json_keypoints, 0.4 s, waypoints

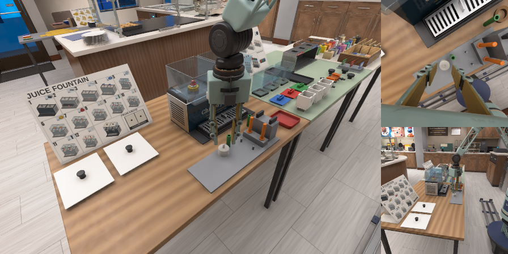R 673 -252 94, 0 0 -100, -90 -44 0, 52. Base. Camera 518 269 558, 39 -69 -61, -89 -45 -6
{"arm": {"points": [673.3, -252.5, 214.0, 705.4, -236.2, 94.0, 640.9, -267.9, 94.0]}, "base": [0.0, 0.0, 0.000]}

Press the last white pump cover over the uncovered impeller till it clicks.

{"arm": {"points": [673.1, -252.7, 205.6, 705.2, -236.0, 85.7, 641.0, -268.2, 85.5]}, "base": [0.2, 0.3, 0.000]}
